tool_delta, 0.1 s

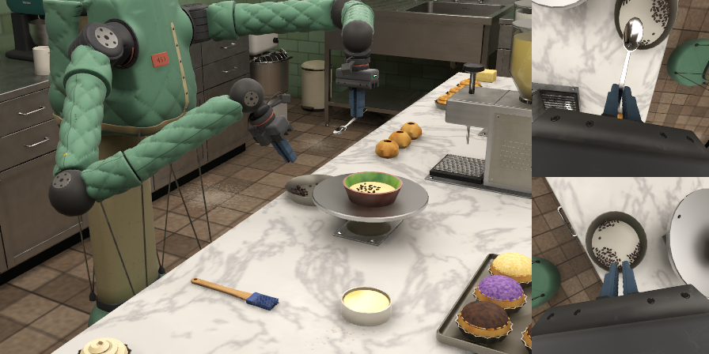R 47 662 1777, 51 85 11, 64 -30 -71, 9. L 238 581 1907, 1 100 -8, -77 5 64, 9. Camera 785, -1 37 93, 100 2 0

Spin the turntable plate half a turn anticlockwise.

R506512491493497519501 L473528513494506503493
